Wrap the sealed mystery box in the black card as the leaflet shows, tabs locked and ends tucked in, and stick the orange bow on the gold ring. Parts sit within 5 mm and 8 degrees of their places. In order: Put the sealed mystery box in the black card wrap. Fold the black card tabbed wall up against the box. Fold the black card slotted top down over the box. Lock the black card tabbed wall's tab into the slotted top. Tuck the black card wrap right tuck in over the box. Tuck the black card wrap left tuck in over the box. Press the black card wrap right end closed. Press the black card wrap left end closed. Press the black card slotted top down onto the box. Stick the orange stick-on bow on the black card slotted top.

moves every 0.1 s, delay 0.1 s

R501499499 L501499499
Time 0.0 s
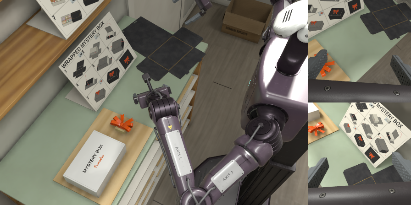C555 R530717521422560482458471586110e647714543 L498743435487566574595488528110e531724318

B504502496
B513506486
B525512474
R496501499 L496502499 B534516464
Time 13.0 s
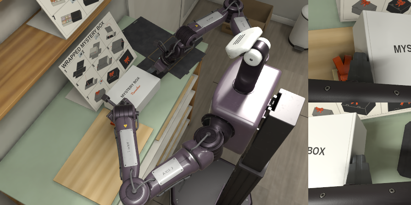C555 R495789499435576504537526589000e597733544 L460789447472577558568473568000e486740332

R523497543499501501500 L526497556502504499500
R523497543499501501500 L526497555502504500500
R523497542499501501500 L526497555502504500500
R523498542499501501500 L526496555502504500500e491499555
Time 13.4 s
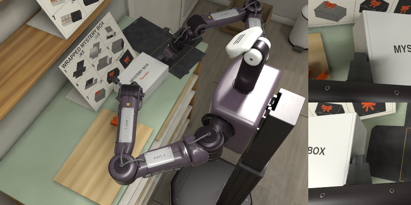C555 R506789520436577507540526588000e620735543 L469790469475577559571473565000e477742355

R523497542499501501500 L526496554502504500500e496497555
R523497542499501501500 L526496554502504499500
R522497542499501502500 L526497553502504499500
R522498541499501502500 L526498552
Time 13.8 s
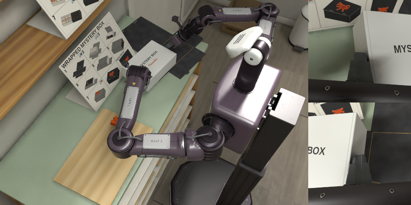C555 R517789541436577509544527586000e636736538 L478790492477577560573473563000e475741379

R522500538500501501500 L526499549502503500500
R520502535500501501500 L525501545502503500500
R520504532 L525503541502503499500
R520506530499500501500 L526505539
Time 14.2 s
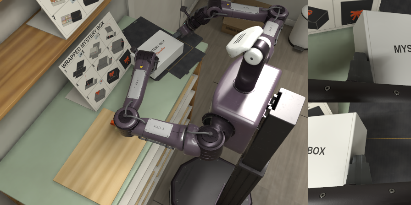C555 R528791561436576511546527584000e645736534 L487791513478577560575474560000e479741399

R521509529 L527509538502502500500
R522514527 L529512536502502500500
R522517526e502503500 L530515533
R521518523e499504501 L529517530
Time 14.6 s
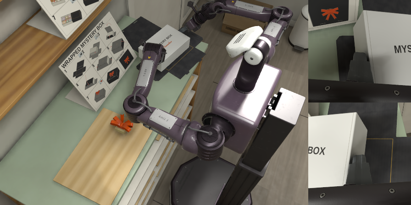C555 R539796576436576511547527584000e649735531 L497796528479577561576474559000e487743414

R516514517 L525514524
R511509511 L520508517
R504504502 L513503509
R499499497
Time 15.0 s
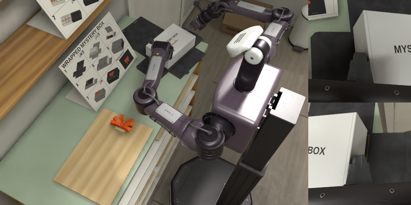C555 R547803586436576511547527584000e650736531 L505804539479577561576474559000e495746424

hold
hold
L506497502
R497499495 L506498502
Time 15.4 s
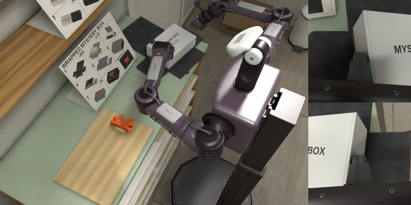C555 R548804587436576511547527584000e650736531 L506804539479577561576474559000e496746424

R496503494 L505502501
R495506493 L505505500
R495506493 L505506500
R496505494 L505504500
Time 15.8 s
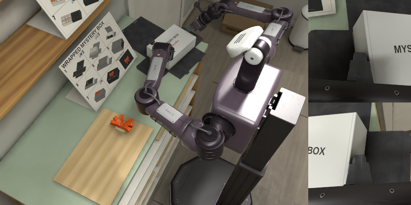C555 R548805587436576511548527584000e649736531 L506806539479577561576474559000e496747424

R496504494500498501500 L505503501
R497503494 L505502501
L506500501501500499500
hold
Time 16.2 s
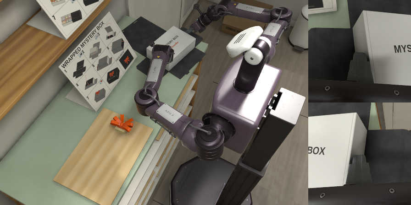C555 R547808587436576512547527584000e649736531 L506808539479576561576473559000e496748424

hold
R501499500 L501499496501502499500
R506498506 L497498492
R509493509 L494493490
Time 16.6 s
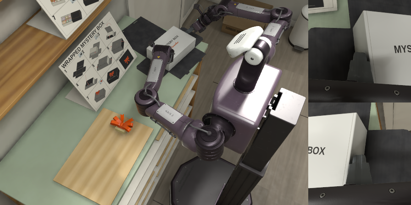C555 R548808587436576511546527584000e649736532 L506808538480576562576473559000e495748423

R510486507 L494485489
R511472504501500501500 L496472487501501501500
R509461498502499502500 L498462482502502503500
R499464482503497501500 L500464470501506504500
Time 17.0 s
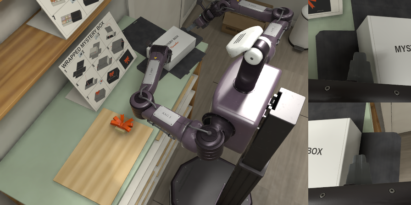C555 R551804590435576510546528584000e651736530 L503804535480576562576472558000e491746419

R488473466504495500500e506503496 L500474459500511505500
R479485457505493499500 L500486455499514505500
R475494453505493499500 L501496454499516505500
R474499451505493499500 L502499454499516505500
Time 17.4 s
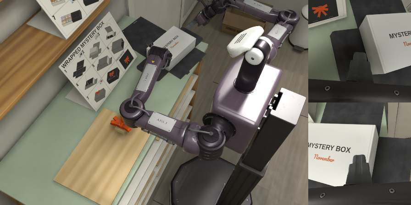C555 R547790578434574511539522589000e655736527 L503790518484574566586478546000e482741404

R474498450505492499500 L503499454498516505500e486496456
R475498450505492499500 L503499453498517505500e490496454
R475498450505492499500e486502511 L503499452499517505500e493498451
R475498450505492498500 L502499452499517505500
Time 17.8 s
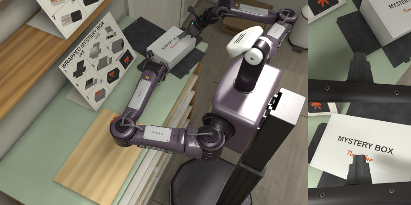C555 R535790557434575509529514595000e653735529 L504790498495574567596486523000e475740384

R474498450505492498500 L502499452498517505500
R474498450505492499500 L502499452498517505500
R475498452505493499500 L502500453499517505500
R478498457504494499500 L502500458499515504500
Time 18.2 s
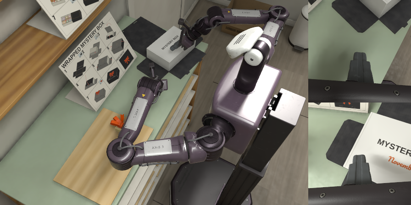C555 R524790535435576507517506598000e643736535 L504789477506575566600494498000e475739361

R482498464503494499500 L503500464499512503500
R488499475502496500500 L502500475499509502500
R493499485502498500500 L502500485499505501500
R497499493 L501499493499502501500
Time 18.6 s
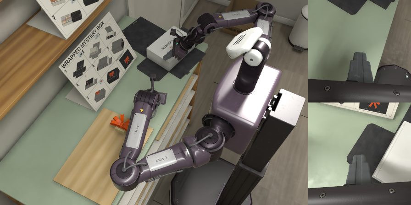C555 R515789520436576506510501600000e630736541 L505789462514576564598499480000e479738345

R500499498500499500500
R501499499
hold
hold
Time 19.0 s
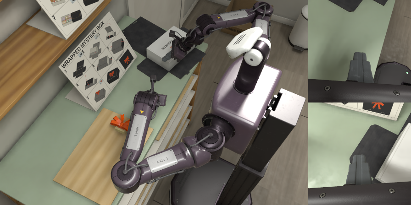C555 R514789518436576505508500600000e628736541 L505789460514577563598500478000e480738344

hold
R500499498 L500500498
Re496496501 L500500497
R500499498
hold
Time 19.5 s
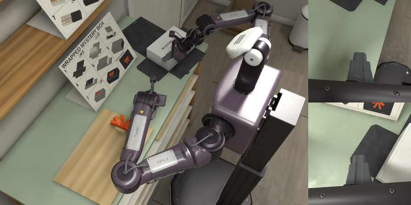C555 R514789518436576505508500600000e628735541 L505789460514577563598500478000e480738344

hold
R501499499
B500498500
B501492500
B503483500
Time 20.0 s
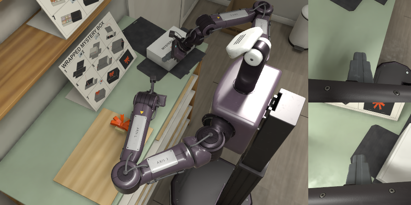C555 R514789518436576505508500600000e628735542 L505789460514577563598500478000e480738344

B504472500
B505463500
B506455500
B507449500
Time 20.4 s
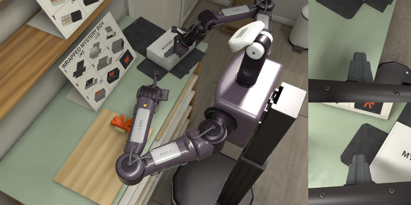C555 R518789528436577506508500600000e632735552 L509789470514577563598500478000e484738355

B508444500
B509442500
B509441500
B508442499
